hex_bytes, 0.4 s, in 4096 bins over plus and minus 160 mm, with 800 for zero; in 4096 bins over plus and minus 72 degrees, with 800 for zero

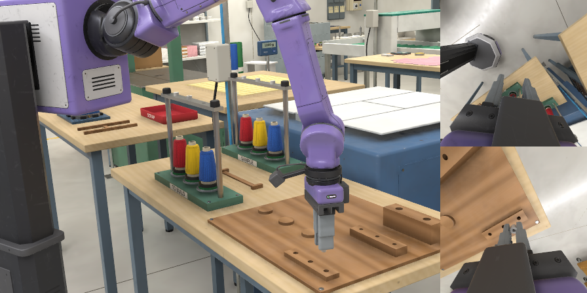R 175 467 1038, 0 100 0, 14 0 -99, 14. L -473 173 1759, 0 100 0, 36 0 93, 41. Base. Camera 534, -1 25 97, 100 6 0

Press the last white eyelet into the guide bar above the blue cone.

7BC4395007FD7F67B3FFF8008008008008008008F1800800800
